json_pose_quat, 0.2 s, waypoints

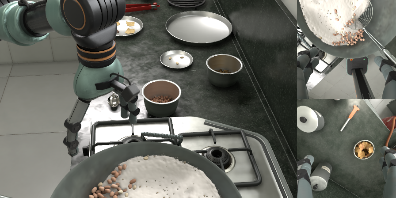R 657 -238 322, 0 0 -100, 0 100 0, 126, tips 0 -75 146, 12 74 147, -12 74 147. L 655 237 317, 1 -4 -100, -7 -100 4, 112, tips 0 65 146, 12 -64 147, -12 -64 147. Camera 1049 -94 800, -51 59 -63, 76 65 0
{"right": {"position": [0.657, -0.238, 0.322], "rotation": [0.001, 0.000, -1.000, 0.000], "gripper": 0.126, "thumb": [0.000, -0.075, 0.146], "index": [0.012, 0.074, 0.147], "middle": [-0.012, 0.074, 0.147]}, "left": {"position": [0.655, 0.237, 0.317], "rotation": [0.021, 0.999, -0.033, 0.008], "gripper": 0.112, "thumb": [0.000, 0.065, 0.146], "index": [0.012, -0.064, 0.147], "middle": [-0.012, -0.064, 0.147]}}

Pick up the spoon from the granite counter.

{"left": {"position": [0.638, 0.243, 0.303], "rotation": [0.112, 0.970, -0.210, 0.054], "gripper": 0.086, "thumb": [0.000, 0.054, 0.146], "index": [0.012, -0.047, 0.147], "middle": [-0.012, -0.047, 0.147]}}
